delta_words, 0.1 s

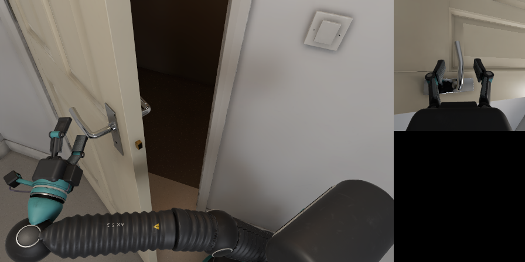R -249 452 407, 4 -18 98, -20 -97 -17, 62. Camera 1466, 6 72 69, 100 -8 0

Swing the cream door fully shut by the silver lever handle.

R right 2 up 7 away 32 tipaway 0 close 40
